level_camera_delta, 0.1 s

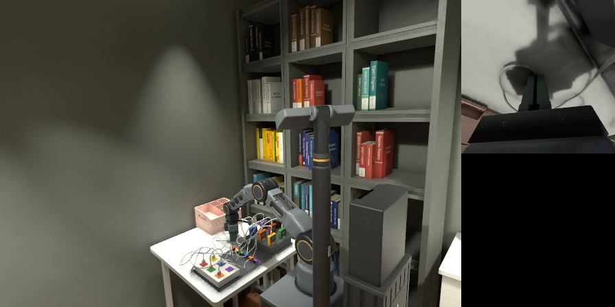R -31 750 1386, 0 100 0, 13 0 -99, 3. Base. Camera 762, -1 18 98, 100 6 0

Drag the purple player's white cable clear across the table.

R508483504500500500499 B500500500
